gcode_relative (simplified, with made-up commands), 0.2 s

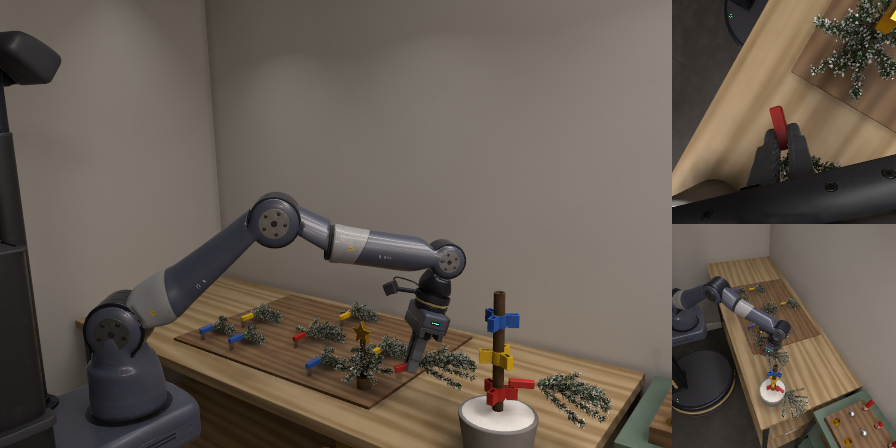R 429 -428 102, -25 20 -95, 68 73 -2, 11. Base. Camera -486 -1009 590, 76 63 -18, 64 -77 -4

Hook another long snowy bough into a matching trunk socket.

G91 G1 X-11.8 Y2.0 Z12.4 A-1.1 B-1.9 C-11.4 S0.0
